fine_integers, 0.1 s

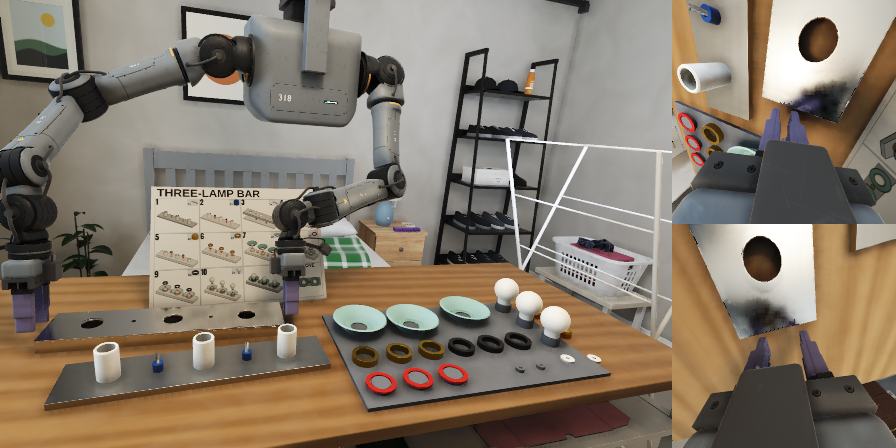R 350 -608 40, 17 -2 -98, 98 -10 17, 44. L 411 -118 40, 34 -4 -94, -94 8 -34, 14. Base. Camera 1157 -330 446, -90 37 -26, 36 93 8
35008,-60802,3984,22363,20106,1751,4404,41078,-11766,4036,-19488,21293,-3809,1400,0,0,0

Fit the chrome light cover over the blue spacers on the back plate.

35024,-60786,2525,22362,20093,1746,4404,41039,-11763,2592,-19499,21287,-3828,1400,-4,1,0
